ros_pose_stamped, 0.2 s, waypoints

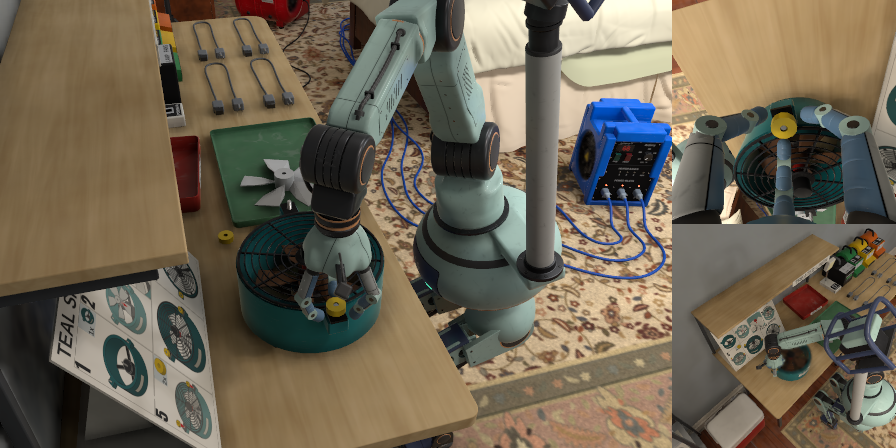R 352 366 120, 0 0 -100, 75 -66 0, 43, tips 0 -29 146, 26 15 146, -26 15 147. Base. Camera 529 974 772, -22 -75 -62, -96 27 1
pose: {position: {x: 0.3518, y: 0.3664, z: 0.1204}, orientation: {x: 0.910, y: 0.415, z: -0.001, w: 0.002}}
gripper: {position: 0.0434}
thumb: {thumb_x: 0.0000, thumb_y: -0.0294, thumb_z: 0.1463}
index: {index_x: 0.0259, index_y: 0.0148, index_z: 0.1463}
middle: {middle_x: -0.0258, middle_y: 0.0150, middle_z: 0.1468}
base: {forward: 0.0000, left: 0.0000, turn_left: 0.000}

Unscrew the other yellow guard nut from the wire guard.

pose: {position: {x: 0.3518, y: 0.3665, z: 0.1202}, orientation: {x: 0.984, y: 0.176, z: -0.001, w: 0.003}}
gripper: {position: 0.0348}
thumb: {thumb_x: 0.0000, thumb_y: -0.0254, thumb_z: 0.1463}
index: {index_x: 0.0219, index_y: 0.0128, index_z: 0.1463}
middle: {middle_x: -0.0207, middle_y: 0.0120, middle_z: 0.1468}
base: {forward: -0.0001, left: 0.0001, turn_left: 0.000}
